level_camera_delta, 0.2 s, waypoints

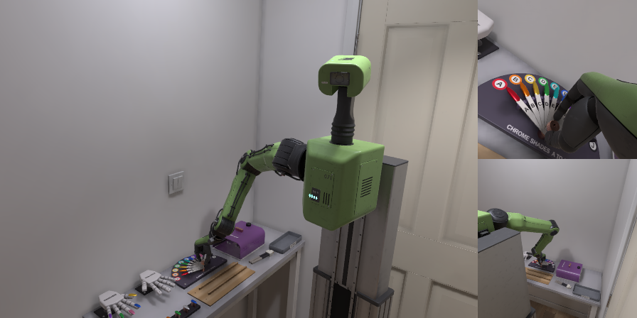R -133 841 1378, 0 100 0, -80 0 60, 11, tips 16 29 124, 15 64 125, 7 45 71, -10 41 64. Base. Camera 902, 1 26 96, 100 -3 0

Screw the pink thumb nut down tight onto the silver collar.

R500500500500500500497t487503500i511497500m500500500r500500500 B500500500
